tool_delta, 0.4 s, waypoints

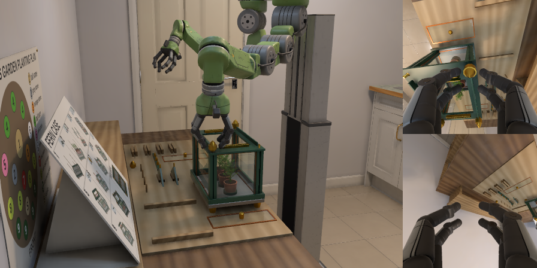R -202 221 1994, -38 77 -52, 81 0 -59, 32, tips 18 -24 146, 18 25 147, -18 24 147, -18 -24 147. L 28 327 1082, -1 98 20, -100 0 -7, 33, tips 18 25 146, 18 -24 147, -18 -24 146, -18 24 146. Base. Camera 550, 0 27 96, 100 1 0

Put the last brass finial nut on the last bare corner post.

R500500500500500500501i500500500m500500500r500499500 L491501458500500500499t500500500i500500500m500500500r500500500 B500500500
